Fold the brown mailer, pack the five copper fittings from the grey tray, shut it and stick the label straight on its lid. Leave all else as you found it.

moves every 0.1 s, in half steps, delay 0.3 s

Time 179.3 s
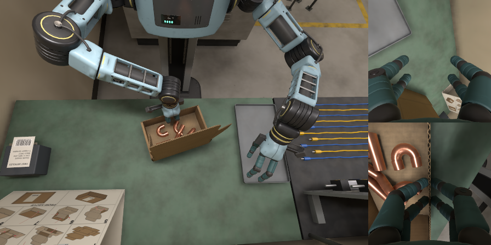C572 R497683321500600500468500595001t519491631i519508632m481509632r481492632e430592334 L568649265480584449469445422068t519542631i519458631m481458631r481542631e613625358

R535498489498522499500t500523486m500466475
R535498489498522499500i500467476r500532476
R537498490498522499500
R534498490500522500500
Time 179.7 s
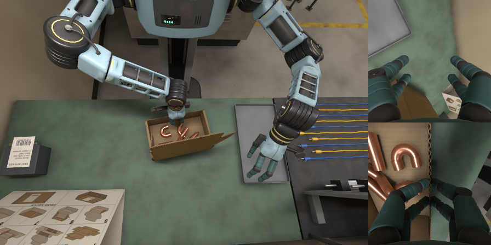C572 R503683319499600501480499598000t519494630i519507630m481507631r481494630e436593333 L569649265480584449469445422068t519542631i519458631m481458631r481542631e613625358

R522498495500516500500
R510498499
R502498501498502499500
hold
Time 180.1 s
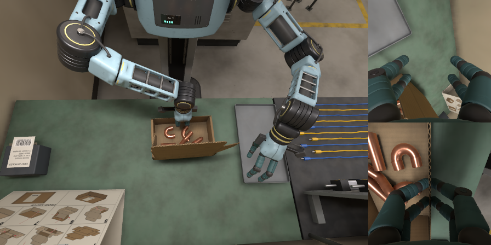C572 R510683317499600501494499600000t519494630i519507630m481507631r481494630e442595332 L569649265480584449469445422068t519542631i519458631m481458631r481542631e613625358

hold
hold
hold
R497496501
hold
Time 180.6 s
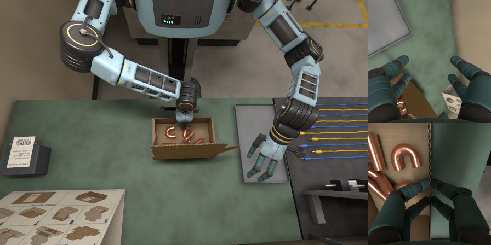C572 R511683316500600500496500600000t519494630i519507630m481507631r481494630e443595332 L569649265480584449469445422068t519542631i519458631m481458631r481542631e613625358

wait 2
R496498502 L476500504500502500500
L456500506500504500500
L447502514501502498500
L449502525503498499500
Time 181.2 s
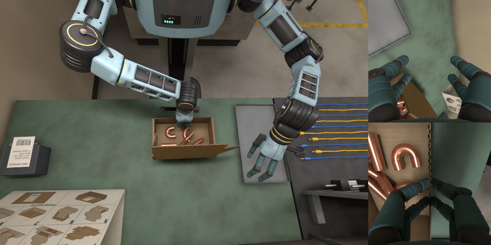C572 R511683316500600500496500600000t519494630i519507630m481507631r481494630e443595332 L569649265480584449469445422068t519542631i519458631m481458631r481542631e613625358

L459502545504490500500
L465500558507482504500
L463500561509476515500
L456500553512476526500
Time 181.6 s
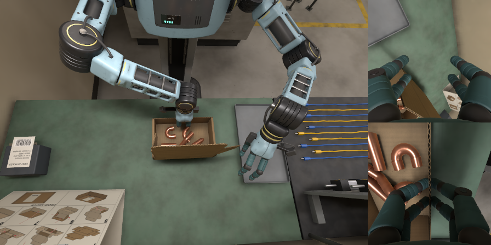C572 R510683316500600500495500600000t519494630i519507630m481507631r481494630e443595332 L561650267480584450468446422068t519542631i519458631m481458631r481542631e611626357

L466500533512484523500m500501501
L481500516506492513500
hold
hold
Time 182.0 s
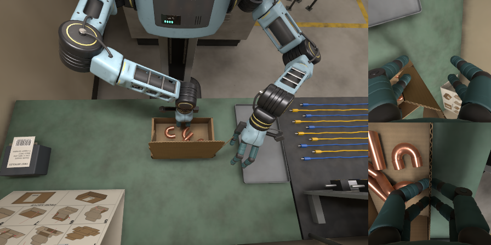C572 R510683316500600500496500600000t519495630i519507630m481506630r481494630e443595332 L554650277480585451483448416068t519542631i519458631m481457631r481542631e612628359

hold
L491500499514504511500t500495500i500505500m500504500r500495500
L485500498530510520500
L479500496539516528500t500495500i500505500r500495500
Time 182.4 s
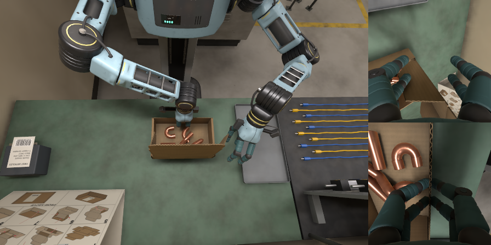C572 R510683316500600500496500600000t519495630i519507630m481506630r481494630e443595332 L552650279477585453488450414068t519542631i519458631m481457631r481542631e612629359

L477502495541516532500t500495500i500505500m500504500r500495500
L480504497541512532500t500495500i500505500m500504500r500495500
L481506500541508532500t500495500i500505500m500505500r500495500
L484508504541506529500t500495500i500505500r500495500
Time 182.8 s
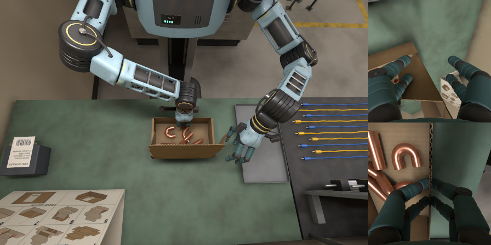C572 R510683316500600500496500600000t519495630i519507630m481506630r481494630e443595332 L550651278466588467488461409059t519537631i519462631m481460631r481538631e609629356

L482506503539506528500t500495500i500505500m500505500r500495500
L475506506528504524500t500495500i500505500m500505500r500495500
L468504506515504518500t500495500i500505500m500505500r500495500
L464500509508502514500t500495500i500505500m500505500r500495500
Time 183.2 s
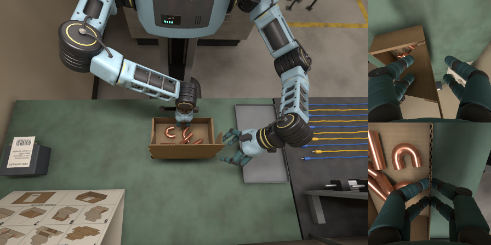C572 R510683316500600500496500600000t519495630i519507631m481506630r481494630e443595332 L547652278447584493487484402049t519532631i519467631m481464632r481533631e602628350

L462500509506502513500t500495500i500505500m500506500r500495500
L468500506503500514500t500495500i500505500m500506500r500495500
L474502501502496515500t500495500i500505500m500501500r500495500
L480502497500494516500t500495500i500505500r500495500
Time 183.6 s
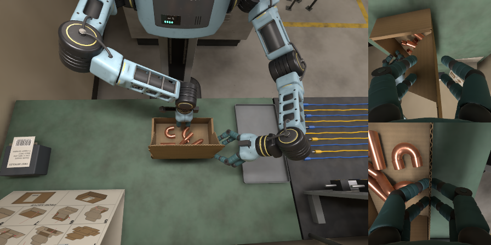C572 R510683316500600500496500600000t519495630i519507631m481506630r481494630e443595332 L542653279436577506485496401037t519526631i519472631m481469632r481528631e597629348

L482502496500494516500t500495500i500505500r500495500
L485502498499494513500t500495500i500505500r500495500
L488500500498494508500t500495500i500505500r500495500
Rt500522487r500532477 L490500501496494507500t500495500i500505500r500495500
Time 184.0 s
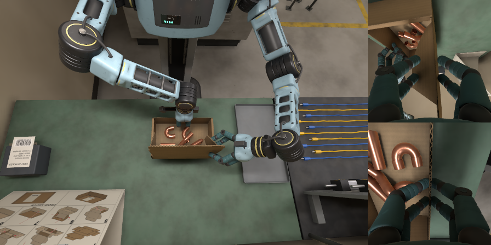C572 R510683316500600500496500600000t519495630i519507631m481506630r481494630e443595332 L537653279428569507487496401024t519519631i519479631m481471632r481522631e595632348

L491500504494496506500t500495500i500505500r500499500
L492500502t500495500i500505500r500501500
L493500503499498502500t500499499i500502499m500503499r500498499
Lt500488494i500520491m500523493r500479491
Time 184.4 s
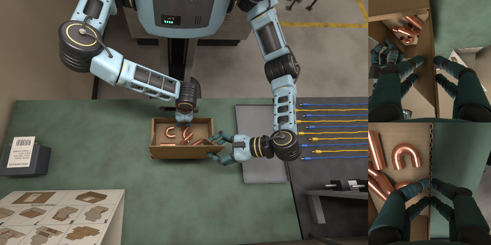C572 R510683316500600500496500600000t519495630i519507630m481506630r481494630e443595332 L535653278424565503490494401013t519513631i519484631m481470632r481517631e596634349

L496498502t500476486i500536477m500540482r500463478
Lt500470480i500544465m500547472r500456467
Lt500478484m500532479r500466474
Rt500517491i500473483m500474483r500526484 Lt500479486m500529481
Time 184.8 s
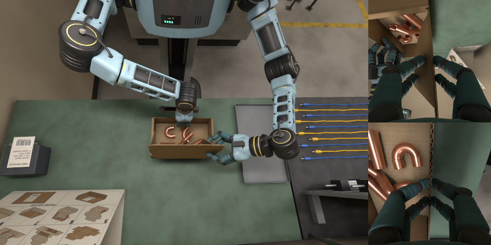C572 R510683316500600500496500600000t519495630i519507631m481506630r481494630e443595332 L534653278423564502491493401009t519511631i519486631m481474631r481515630e596635350

Rt500506497i500490495m500490495r500509495 Li500541465r500468475
Rt500499500i500501500m500501500r500499500 Lm500529480
Rt500497500i500503500m500503500r500497500
Rt500495500i500505500m500505500r500496500
Rt500482500i500517500m500518500r500483500
Rt500479500i500519500m500519500r500479499
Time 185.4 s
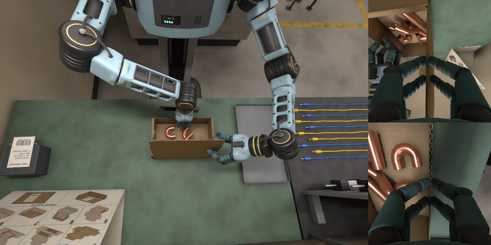C572 R510683316500600500496500600000t519493630i519508631m481507631r481492631e443595332 L534653278423564502492493401000t519504627i519490630m481489626r481506627e596635350

Rt500485500i500515500r500484500
Rt500494500m500508500r500492500
hold
hold
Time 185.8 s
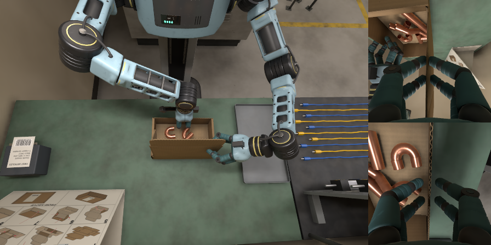C572 R510683316500600500496500600026t519478631i519521631m481520631r481480631e443595332 L534653278423564502492493401000t519504627i519490630m481489626r481506627e596635350

Lt500480486m500530479r500468476
R499494502
R496472502499502497500
R490444501500504496500e476466509
R462424498501502487500e430458518
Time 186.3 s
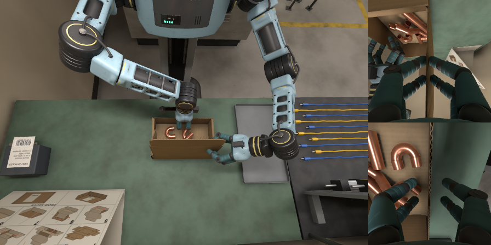C572 R510683316500600500496500600040t519472631i519528631m481528631r481472631e443595332 L534653278423564502492493401000t519504627i519490630m481489626r481506627e596635350

R430416492502498478500e382468531
R393430487503496469500e344494548
R372448480503494464500e329514569 Lt500480487i500541464m500530478r500469477
R359462477503492464500
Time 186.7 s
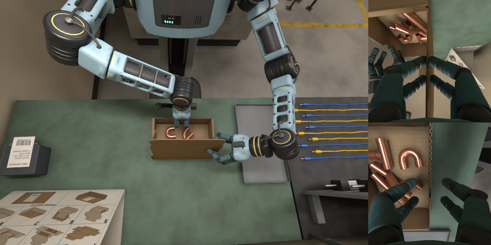C572 R507673316505600500497500600040t519472631i519528631m481528631r481472631e438590333 L534653278423564502492493401000t519504627i519490630m481489626r481506627e596635350

R360466473503492464500
R373466455503490464500 Lt500482489i500538468m500528481r500471480
R393466430502490462500 Lt500487493i500533475m500521487r500478487
R432468400500488465500 Lt500488494i500531478m500519489r500480489
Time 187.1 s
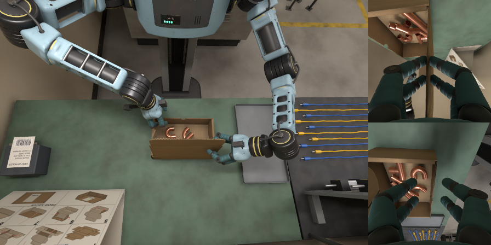C572 R485663312527596502493500600040t519472631i519528631m481528631r481472631e408590345 L534653278423564502492493401000t519504627i519490629m481489626r481506627e596635350

R469472378496490467500 Lt500486493i500533476m500522487r500478487
R500474366494490471500 Lt500483490i500536471m500525483r500474483
R511476371495492474500 Lt500480488i500539467m500529480r500470479
R511482413494496482500 Lt500479487i500540465m500531478r500468477
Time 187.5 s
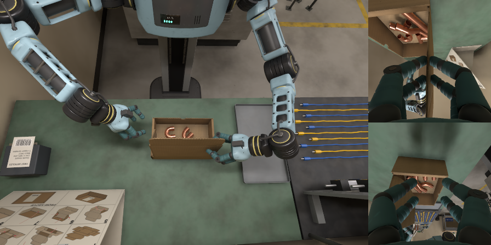C572 R468657298548588505486502599040t519472631i519528631m481528631r481472631e394598356 L534653278423564502492493401000t519505628i519490629m481489626r481507628e596635350

R508490460 Li500540464
hold
hold
R501498503500500500500
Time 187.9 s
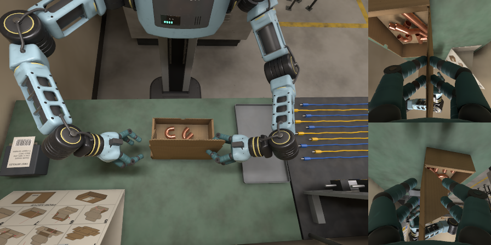C572 R469653278560580506482506598040t519472631i519528631m481528631r481472631e405602345 L534654278423564502492493401000t519505628i519491629m481489626r481507628e596635350

hold
hold
R529500513497502498500t500504500i500495500m500495500r500505500e505492496
R555502522494502494500 Lm500530477r500469478
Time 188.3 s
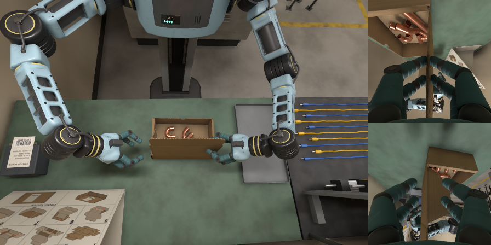C572 R469653277560580506482507598040t519472631i519528631m481528631r481472631e406602345 L534653278423564502492493401000t519505628i519491629m481489626r481507628e596635350

R559500522495502492500t500504500i500495500r500505500
R547498515499498490500t500504500i500495500m500495500r500505500
R536498510502498489500t500504500i500495500m500495500r500505500
R533500508502496489500t500504500i500495500r500505500
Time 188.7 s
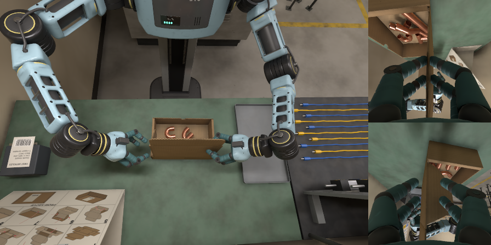C572 R477653279562578503483509598032t519476631i519524631m481524631r481476631e406601345 L534653278423564502492493401000t519505628i519491629m481489626r481507628e596635350

R526500507501500487500t500504500i500495500m500501500r500505500
R521500504500502484500t500504500i500495500m500502500r500501500
R518502501499504483500t500504500i500495500r500499500 Lt499482489i500538467m500528479r500472481
R516502500499504483500t500504500i500495500r500499500 Lt499487493i500532475m500522485r501479488
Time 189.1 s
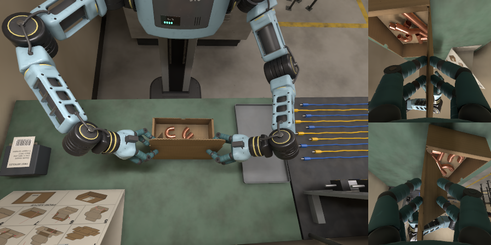C572 R482653280566575505482509598023t519480631i519519631m481520631r481480631e407602344 L534653278423564502492493401000t519505628i519491629m481489626r481507628e596635350

R514502499498504487500t500504500i500495500 Lt500488494i500531477m500520487r501481490
R512500500499504490500t500504500i500495500 Lt500485492i500534473m500524484r501476486
R510500499498504492500t500504500i500495500 Lt500482490i500537468m500528480r500472482
R508500502494504494500t500504500i500498500 L499500506496500500500t500479487i500540463m500531476r500468477
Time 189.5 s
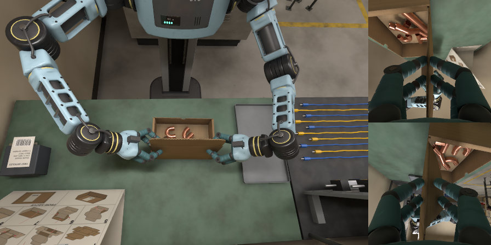C572 R486653280574568504485511598013t519485631i519514631m481523631r481480631e406605344 L534653278423564502492493401000t518505628i519491629m481489626r481507628e596635350

R504506516480504495500t499500500r500502500 L497504520480502502500
R504512533464502494500t500511495i500480490m500480493r500520492 L495510535461502502500t500480488
R501514545453500492500t500522487i500464476m500463481r500537479 L495512546449502504500r500468478
R501516548450500493500t500529480i500457462m500456469r500543467 L496516553444502503500
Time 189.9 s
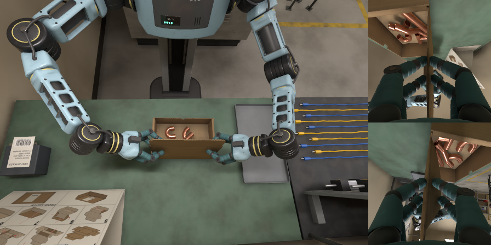C572 R487654280577564500488514598006t519489631i519511631m481523631r481480631e406607344 L534654278423564501492492401000t519505628i519491629m481490626r481507628e596635350

R500518547450500493500t500524483i500459463m500470478r500537472 L498520550445502506500
R500522542449498492500i500459464m500472479 L498524546445504506500
R499524539449498492500r500536473 L498528546445504506500
R499528539448498494500t500524485i500460466 L497532543444502503500e521532588
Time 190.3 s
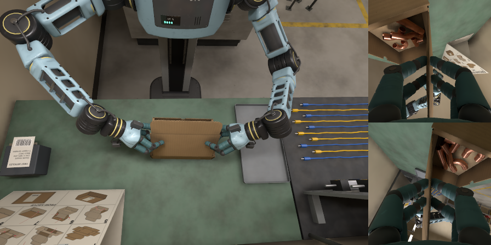C572 R487656286579559482490541590000t519494628i519507630m481507626r481489628e397609353 L533656286422560482492462408000t519505628i519491629m481490626r481507628e606642361

R500530535449500492500i500461466 L497536540446502504500
R501532533453500492500 L497536536447502505500i500539464r500467476
R501522522468500495500i500460465m500471478r500535473 L497528524465502504500
R502510513483498497500
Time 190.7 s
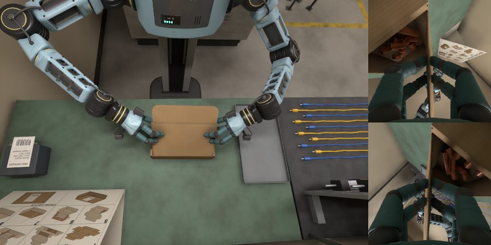C572 R487661293581547465491569572000t519493628i519507629m481507626r481490628e390612362 L533660293420548463493432427000t519505628i519491629m481491626r481508629e613648377

L498508503495502501500
L499504502
hold
R502496501503498499500t500519489i500468476m500476484r500528482 L500502500502502501500t500484492i500532476m500523483r500473483
